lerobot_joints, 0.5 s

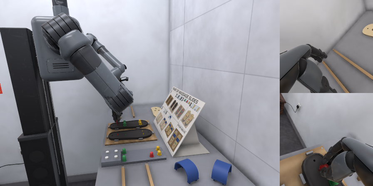R joints 35 12 -81 94 54 -51 -32, 283 186 57, 0 1 -100, -37 93 1, 7, tips 17 35 124, 24 58 124, 6 59 125, -14 43 56. L joints 60 98 -97 127 -141 72 -49, 360 404 172, 0 0 -100, -40 -92 0, 96, tips 17 12 122, 29 -106 124, 6 -107 125, -13 -40 67. Torso joints 817. Base. Camera 174 -812 479, 26 94 -23, 96 -27 -3
{"right_j1.pos": 34.9, "right_j2.pos": 12.4, "right_j3.pos": -81.5, "right_j4.pos": 93.5, "right_j5.pos": 53.9, "right_j6.pos": -50.9, "right_j7.pos": -31.5, "right_grip.pos": 7, "right_thumb_x.pos": 17.0, "right_thumb_y.pos": 35.1, "right_thumb_z.pos": 123.6, "right_index_x.pos": 24.5, "right_index_y.pos": 58.0, "right_index_z.pos": 124.3, "right_middle_x.pos": 5.6, "right_middle_y.pos": 58.5, "right_middle_z.pos": 124.8, "right_ring_x.pos": -13.6, "right_ring_y.pos": 43.1, "right_ring_z.pos": 56.3, "left_j1.pos": 59.8, "left_j2.pos": 97.8, "left_j3.pos": -97.1, "left_j4.pos": 126.9, "left_j5.pos": -141.0, "left_j6.pos": 71.7, "left_j7.pos": -49.5, "left_grip.pos": 100, "left_thumb_x.pos": 17.1, "left_thumb_y.pos": 12.4, "left_thumb_z.pos": 122.1, "left_index_x.pos": 29.0, "left_index_y.pos": -105.7, "left_index_z.pos": 123.6, "left_middle_x.pos": 5.6, "left_middle_y.pos": -106.9, "left_middle_z.pos": 125.2, "left_ring_x.pos": -13.1, "left_ring_y.pos": -40.0, "left_ring_z.pos": 66.7, "t1.pos": 816.9, "forward.pos": 0.0, "left.pos": 0.0, "turn_left.pos": 0.0}

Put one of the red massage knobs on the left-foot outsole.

{"right_j1.pos": 34.5, "right_j2.pos": 11.6, "right_j3.pos": -82.0, "right_j4.pos": 91.2, "right_j5.pos": 54.2, "right_j6.pos": -49.5, "right_j7.pos": -32.9, "right_grip.pos": 0, "right_thumb_x.pos": 17.1, "right_thumb_y.pos": 45.4, "right_thumb_z.pos": 120.5, "right_index_x.pos": 24.5, "right_index_y.pos": 54.7, "right_index_z.pos": 123.1, "right_middle_x.pos": 5.6, "right_middle_y.pos": 50.3, "right_middle_z.pos": 121.4, "right_ring_x.pos": -13.5, "right_ring_y.pos": 43.1, "right_ring_z.pos": 56.2, "left_j1.pos": 59.8, "left_j2.pos": 97.8, "left_j3.pos": -97.1, "left_j4.pos": 126.9, "left_j5.pos": -141.0, "left_j6.pos": 71.7, "left_j7.pos": -49.5, "left_grip.pos": 100, "left_thumb_x.pos": 17.2, "left_thumb_y.pos": 12.5, "left_thumb_z.pos": 122.3, "left_index_x.pos": 28.6, "left_index_y.pos": -105.9, "left_index_z.pos": 123.8, "left_middle_x.pos": 5.6, "left_middle_y.pos": -107.1, "left_middle_z.pos": 125.1, "left_ring_x.pos": -13.3, "left_ring_y.pos": -39.9, "left_ring_z.pos": 66.2, "t1.pos": 816.9, "forward.pos": 0.0, "left.pos": 0.0, "turn_left.pos": 0.0}
